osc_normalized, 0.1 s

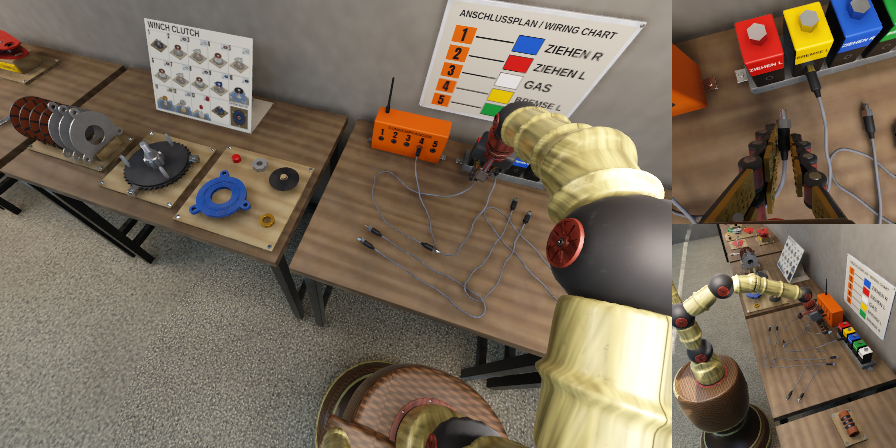R 723 40 97, 38 -7 -92, -18 -98 0, 13. Base. Camera 40 218 740, 48 20 -85, 38 -93 0

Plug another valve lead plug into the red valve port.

[0.045, -0.006, -0.016, 0.001, 0.019, 0.096, 1.00, 0.000, 0.000, 0.000]
